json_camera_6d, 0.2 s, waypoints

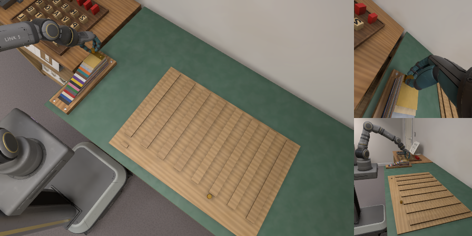R -340 -276 893, -6 34 94, 79 -56 25, 8, tips 12 29 104, 18 50 105, 3 51 106. Base. Camera 1702, 4 -34 -94
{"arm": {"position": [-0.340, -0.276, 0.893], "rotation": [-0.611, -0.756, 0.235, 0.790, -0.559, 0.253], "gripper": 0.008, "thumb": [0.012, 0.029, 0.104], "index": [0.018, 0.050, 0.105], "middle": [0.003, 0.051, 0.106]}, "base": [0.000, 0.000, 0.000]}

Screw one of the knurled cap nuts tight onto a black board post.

{"arm": {"position": [-0.338, -0.278, 0.891], "rotation": [-0.117, -0.934, 0.336, 0.992, -0.096, 0.078], "gripper": 0.000, "thumb": [0.013, 0.040, 0.101], "index": [0.018, 0.043, 0.103], "middle": [0.003, 0.045, 0.104]}, "base": [0.000, 0.000, 0.000]}
